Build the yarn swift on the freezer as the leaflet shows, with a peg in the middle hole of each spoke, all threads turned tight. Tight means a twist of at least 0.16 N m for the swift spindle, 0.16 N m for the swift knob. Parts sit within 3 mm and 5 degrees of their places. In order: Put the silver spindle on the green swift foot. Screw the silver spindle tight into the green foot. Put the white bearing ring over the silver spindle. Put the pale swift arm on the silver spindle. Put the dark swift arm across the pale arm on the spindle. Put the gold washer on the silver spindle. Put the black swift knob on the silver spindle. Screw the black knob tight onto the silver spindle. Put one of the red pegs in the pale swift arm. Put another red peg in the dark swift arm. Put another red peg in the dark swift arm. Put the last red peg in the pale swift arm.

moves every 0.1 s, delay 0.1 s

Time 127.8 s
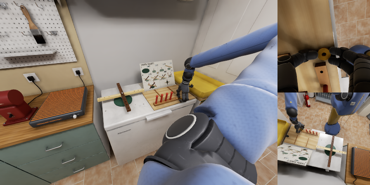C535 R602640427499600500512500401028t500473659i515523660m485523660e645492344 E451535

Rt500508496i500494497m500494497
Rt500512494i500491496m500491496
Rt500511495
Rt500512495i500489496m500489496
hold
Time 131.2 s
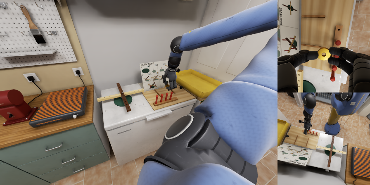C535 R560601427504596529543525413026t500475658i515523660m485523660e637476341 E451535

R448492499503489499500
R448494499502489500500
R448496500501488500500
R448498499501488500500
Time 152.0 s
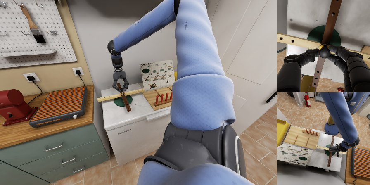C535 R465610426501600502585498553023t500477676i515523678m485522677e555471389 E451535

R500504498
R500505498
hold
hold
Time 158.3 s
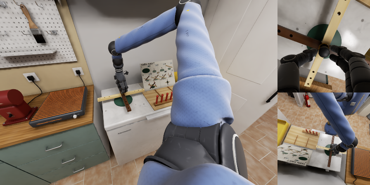C535 R465612426501600500572499431037t500469677i515529678m485529678e561482395 E451535

R501498499500451500500
R500498498500451500500e494491495
R501498498500452500500
R501498498500451500500
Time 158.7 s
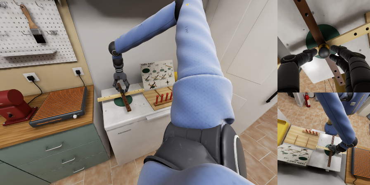C535 R466612426501600500600499497037t500469677i515529678m485529678e558476392 E451535

R501498498500451500500
R501498499500451500500e494492496
R501498499500452500500
R501499499500462500500
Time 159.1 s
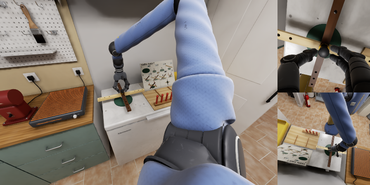C535 R466612426500600501576499565037t500469677i515529678m485529678e555470388 E451535

R500498498500482501500
hold
R500498499
Rt500505500i500494500m500494500
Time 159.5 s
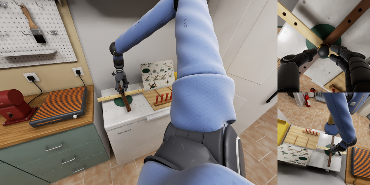C535 R466612426500600500549500587037t500469677i515529678m485529678e554468387 E451535

hold
Rt500505500i500494500m500494500
Rt500499500i500494500m500494500
Rt500499500i500494500m500494500
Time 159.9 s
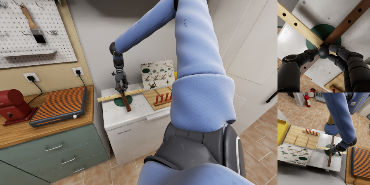C535 R466612426500600500549500587028t500473677i515523679m485523678e554468387 E451535

Ri500499500m500494500
Rt500506498i500495498m500496498
Rt500518494i500488495m500489495
Rt500523491i500483493m500485493
Rt500521492m500486494
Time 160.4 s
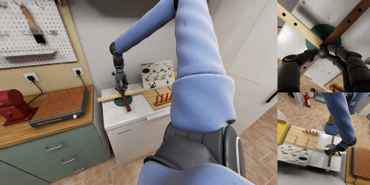C535 R466612426500600500549500587023t500474676i515520678m485518678e554468387 E451535

R500498498500511500500m500486495
R500498498500531500500
R499498498500545500500t500521492i500483494m500485495
R499498499500550500500t500524490i500480492m500482493
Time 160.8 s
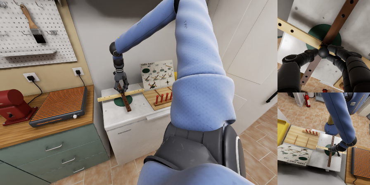C535 R466613426500600500580500561023t500474676i515520678m485519678e556471389 E451535

R499498499500550500500t500528488i500477491m500479491
R499498499500550500500e507518511
R499498499500550500500
R499498499500549500500
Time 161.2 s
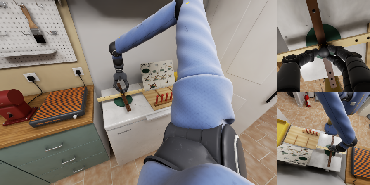C535 R466613426500600500599500489022t500475676i515520678m485518678e559477392 E451535

R499498499501548500500
R499498499501548500500e509523512
R499498499500548500500
R500498500500548500500
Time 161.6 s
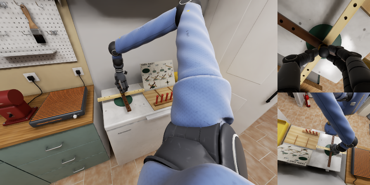C535 R465612426500600500567500426022t500475676i515520678m485518678e562484396 E451535

R500498499500548500500e505515507
R500498499501547500500
R500498500501547500500
R500498499500548500500e505514507
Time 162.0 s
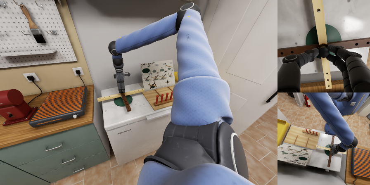C535 R465612426500600500502500400022t500475676i515520678m485518678e564488398 E451535

R500498499500548500500
R500499499501547500500
R500498499501547500500
R501498499500548500500e505514505
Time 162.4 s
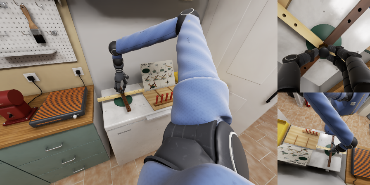C535 R465613426500600500435500424022t500475676i515520678m485518678e566493400 E451535

R501499499500547500500
R501499499501548500500
R501498499501547500500
R501499498500548500500e504511504
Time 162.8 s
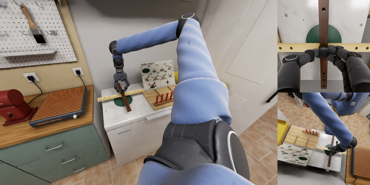C535 R466612426499600500403499477022t500475676i515520678m485518678e568496401 E451535

R501499498500548500500
R501499498500547499500e501510504
R500499498500547499500
R500499498500548500500
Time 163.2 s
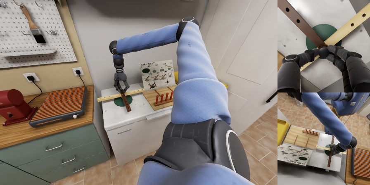C535 R466612426499600500416500555022t500475676i515520678m485518678e569500402 E451535

R500499498501542500500t500518493i500485494m500486495
R501499498500524500500t500504499i500496499m500497499e500507503
Rt500499500i500501500m500501500
Rt500498500i500502500m500502500
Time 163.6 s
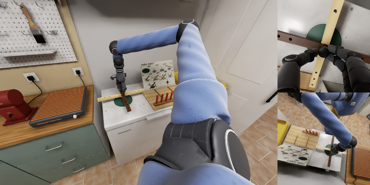C535 R466613426499600500444499583025t500473676i515521678m485520678e570502403 E451535

R500499498t500497500i500503500m500503500
Rt500495500i500506500m500506500
Rt500495500i500508500m500509500
Rt500499500i500506500
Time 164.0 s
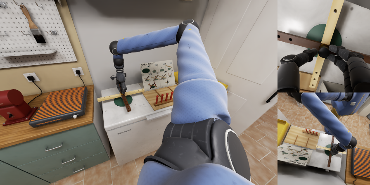C535 R466613426499600500444500583036t500468676i515527678m485525678e570502403 E451535

Ri500502500m500504500
Rt500502500m500501500
hold
hold
R500498499501481500500e496491497
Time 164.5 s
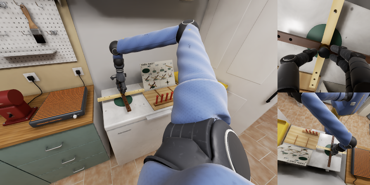C535 R466613426499600500444500583037t500470676i515529678m485529678e570502403 E451535

R500498499501462500500
R500497499500454500500e496493498
R500498499500453500500
R500499499500453500500
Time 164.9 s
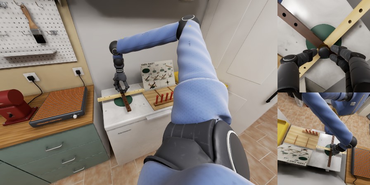C535 R466613426499600500405499533037t500470676i515529678m485529678e568497401 E451535

R500499499500453500500e496496499
R499498499500452500500
R500498499500453500500
R500498499500453500500e495494498
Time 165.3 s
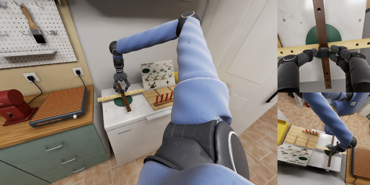C535 R466613426499600499407499462037t500470676i515529678m485529678e567493400 E451535

R499498498500453500500
R499498498500453500500
R500498498501453500500e495494498
R500498498501453500500
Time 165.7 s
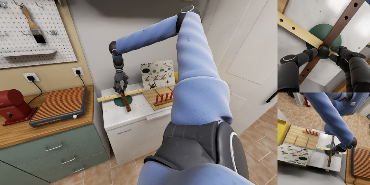C535 R465613426500600500456500410037t500470676i515529678m485529678e565489398 E451535

R500498498500453500500
R499498498500452500500e494492497
R500498498500452500500
R500498498500453500500
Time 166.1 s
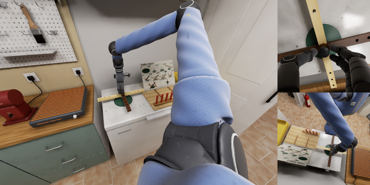C535 R465613426500600500526500404037t500470676i515529678m485529678e562485396 E451535

R500498498500453500500e494492496
R500498498500451500500
R501498499500450500500
R500498498500451500500e495491496
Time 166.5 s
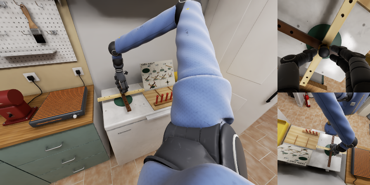C535 R465612426501600500584499446037t500470676i515529678m485529678e559479393 E451535

R501498498500450500500
R501498499500450500500
R501498498500451500500
R501498498500451500500e494491495
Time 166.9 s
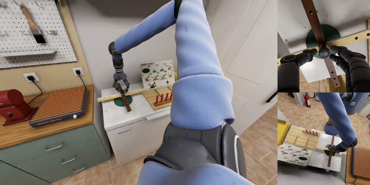C535 R466613426501600500600499509037t500470676i515529678m485529678e557475391 E451535

R501498499500450500500
R501498499500450500500
R501498499500451500500
R500498498500467500500
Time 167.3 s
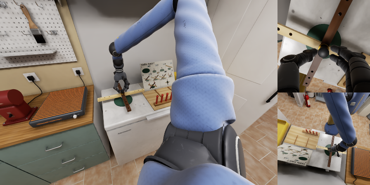C535 R466613426500600501559499580037t500470676i515529678m485529678e552467386 E451535

R500498498500487500500
hold
Rt500502500i500497500m500498500
Rt500504500i500494500m500495500
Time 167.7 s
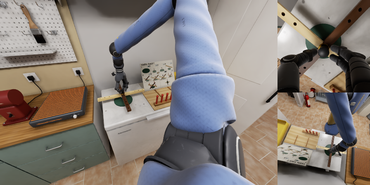C535 R466613426500600501550499587037t500470676i515529678m485529678e552466386 E451535

Rt500504500
Rt500501500i500494500m500495500
R500498499t500499500i500494500m500495500
Ri500494500m500495500
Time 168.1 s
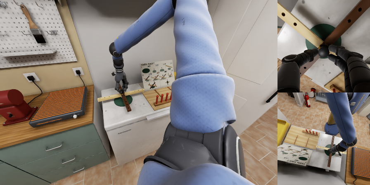C535 R466613426500600501550499587029t500472677i515522679m485523678e552466386 E451535

Ri500500499m500495500
Ri500501499m500495500
Rm500495500
Rt500508498i500492498m500495498
Rt500518494i500485495m500488495
Rt500526489i500479492m500481491
R500498498500501501500t500521492i500483494m500484493
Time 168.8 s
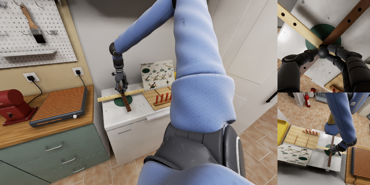C535 R466613426500600501550499587023t500473676i515520678m485518678e552466386 E451535

R500498498500517501500t500519493m500485494
R500498498500537500500e508515511
R499498498500548500500t500521492i500482494m500484494
R499498498500550500500t500524491i500480493m500482493
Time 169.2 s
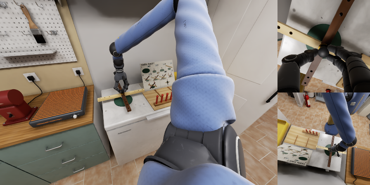C535 R466613426500600500577500563023t500474676i515520677m485518677e554469387 E451535

R499498498500550500500t500527488i500477491m500479491
R498498499500550500500
R499498499500550500500t500527489e508518510
R499498499501548500500
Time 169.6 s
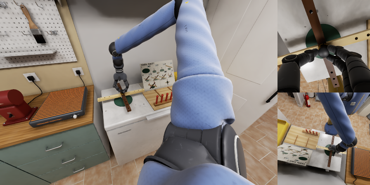C535 R466613426500600500600500492022t500474676i515520678m485518677e557475391 E451535

R499498499501548500500
R499498499500548500500e509521511
R499498500500548501500e511525513
R499498500500548501500
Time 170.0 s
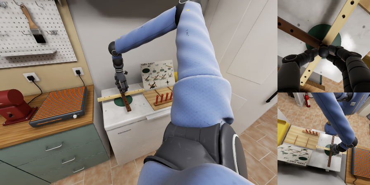C535 R466613426500600500562499422022t500474676i515520678m485518677e562484396 E451535

R499498500501548500500
R499499500501547500500e504515507
R500499500501547500500
R500498500500547500500
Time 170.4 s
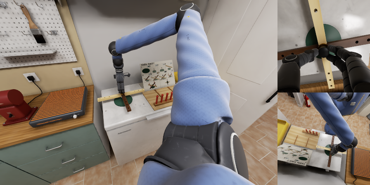C535 R465613426500600500504500400022t500474676i515520678m485518677e564488398 E451535

R500499500500548500500
R500499500501548500500e505514506
R501499499501547500500
R501499499501547500500
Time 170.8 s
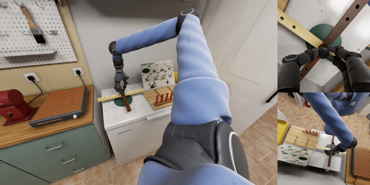C535 R465613426499600499430499428022t500474676i515520678m485518677e566493400 E451535

R501499499501548500500
R501499499500548500500e503513505
R501499499500548500500
R501499499500547499500
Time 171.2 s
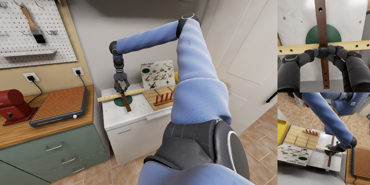C535 R466613426499600500400499493022t500474676i515520678m485518677e568497401 E451535

R501499498500548499500
R501499498501547500500e502511504
R501499498501548500500
R501499498500548500500
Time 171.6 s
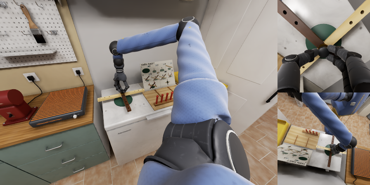C535 R466613426499600501420499561022t500474676i515520678m485518677e569500402 E451535

R501499497500537500500t500514495i500488496m500489496
R500499498500517499500t500499500i500499500m500499500
R500499498t500498500i500501500m500501500
Rt500498500i500503500m500503500
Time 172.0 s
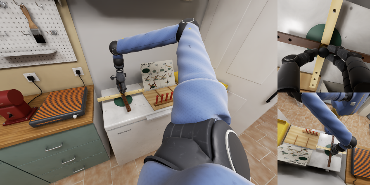C535 R466613426500600501445499583026t500472676i515521678m485519678e569501402 E451535

R501499498500500500500t500497500i500504500m500504500
Rt500496500i500507500m500509500
Rt500497500i500508500m500509500
Rt500501500i500505500m500506500
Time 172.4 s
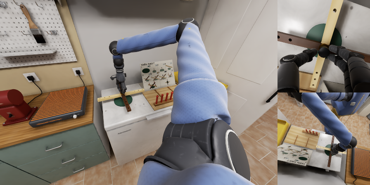C535 R466613426500600500445499584037t500468676i515527678m485527678e569501402 E451535

Rt500501500i500502500m500502500
hold
hold
R500498498500481500500
R500498499500461500500
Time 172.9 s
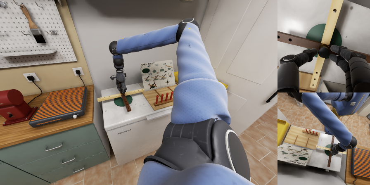C535 R466613426500600500442500582038t500469676i515530678m485529678e569500402 E451535

R499498499500454500500
R499498499500454500500
R500498499500453500500
R500498499500452500500
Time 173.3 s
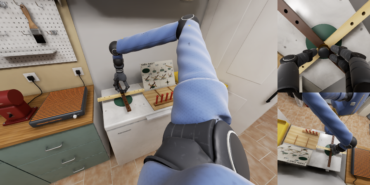C535 R466613426500600500406500534038t500469676i515530678m485529678e568497401 E451535

R499498499500452500500e496496499
R499498499500452500500
R500498499500452500500
R500498498500453500500
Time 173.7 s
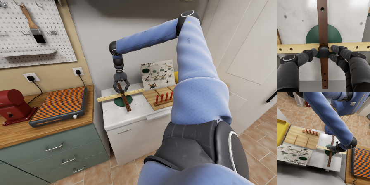C535 R466613426500600500407500463038t500469676i515530678m485529678e566493400 E451535

R499498498500453500500e496494498
R499498498500452500500
R500498498500452500500
R500498498500453500500
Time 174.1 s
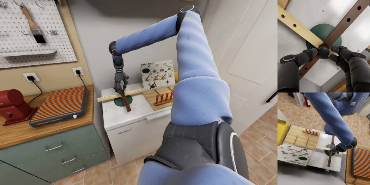C535 R465613426500600499464500407038t500469676i515530678m485529678e563487397 E451535

R500498498500453500500e495493497
R500498498500453500500
R500499498500452500500
R500498498500452500500e495492497
